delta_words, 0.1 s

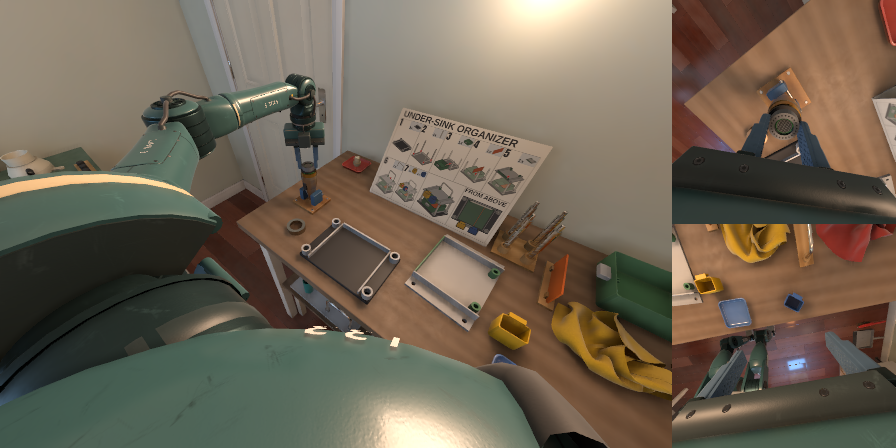R 462 248 -72, 0 100 0, 79 0 -62, 110. L -89 385 621, 0 100 0, 100 0 7, 39. Base. Head 38 47. Camera 544, 0 73 68, 100 0 0

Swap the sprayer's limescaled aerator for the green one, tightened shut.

L down 7 cw 6 close 39 B500500500
